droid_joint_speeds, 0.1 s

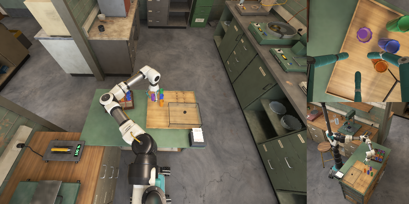R joints 78 42 94 95 -81 -95 50, -4 -708 132, 0 0 -100, -99 12 0, 50, tips 0 -32 199, 27 16 199, -27 16 199. Torso joints 468. Base. Head -88 58. Camera -22 -82 1079, 2 -52 -85, -100 -3 0

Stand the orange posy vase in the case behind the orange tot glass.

[-0.09, 0.36, 0.17, -0.09, 0.01, 0.06, -0.28, 0.71, 0.000, 0.000, 0.000, 0.000, 0.000, 0.000, 0.000, 0.000, 0.000, 0.000, 0.000, 0.000, 0.00, 0.00, 0.00]
